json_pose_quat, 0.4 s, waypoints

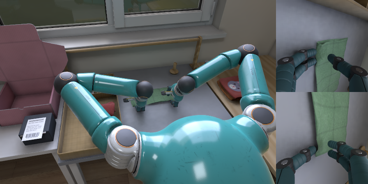R 476 -71 28, 56 -1 -83, 83 -1 56, 24, tips 0 -21 145, 12 20 146, -12 20 146. L 475 111 28, 56 0 -83, 83 1 56, 23, tips 0 21 146, 12 -20 146, -12 -20 147. Base. Camera -226 253 721, 74 -15 -65, -20 -98 0
{"right": {"position": [0.476, -0.071, 0.028], "rotation": [0.208, 0.681, 0.671, 0.207], "gripper": 0.024, "thumb": [0.000, -0.021, 0.145], "index": [0.012, 0.020, 0.146], "middle": [-0.012, 0.020, 0.146]}, "left": {"position": [0.475, 0.111, 0.028], "rotation": [0.207, 0.673, 0.679, 0.205], "gripper": 0.023, "thumb": [0.000, 0.021, 0.146], "index": [0.012, -0.020, 0.146], "middle": [-0.012, -0.020, 0.147]}, "base": [0.000, 0.000, 0.000]}

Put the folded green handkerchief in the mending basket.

{"right": {"position": [0.471, -0.072, 0.030], "rotation": [0.215, 0.679, 0.669, 0.214], "gripper": 0.031, "thumb": [0.000, -0.025, 0.145], "index": [0.012, 0.024, 0.146], "middle": [-0.012, 0.024, 0.146]}, "left": {"position": [0.470, 0.111, 0.030], "rotation": [0.214, 0.671, 0.677, 0.212], "gripper": 0.030, "thumb": [0.000, 0.025, 0.146], "index": [0.012, -0.023, 0.146], "middle": [-0.012, -0.023, 0.146]}}
